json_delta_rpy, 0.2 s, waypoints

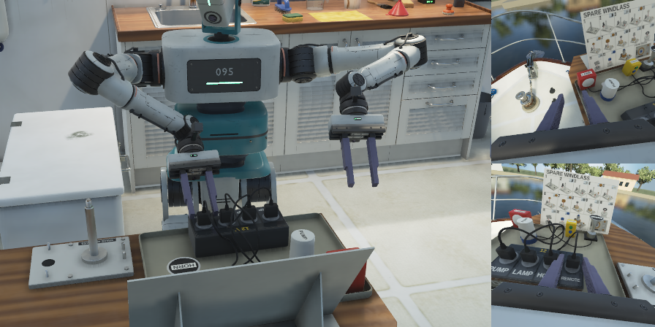R 483 -88 95, 87 10 -48, 11 -99 0, 46. L 549 282 189, 76 -6 -64, -8 -100 0, 46. Base. Camera 1799 -179 860, -89 13 -43, 14 99 1

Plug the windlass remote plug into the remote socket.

{"right": {"position": {"x": -12.9, "y": -1.6, "z": 13.6}, "rotation": {"roll": -0.6, "pitch": 5.2, "yaw": -0.1}}, "left": {"position": {"x": -0.1, "y": 0.0, "z": 0.1}}, "base": {"forward": -0.1, "left": 0.0, "turn_left": 0.0}}
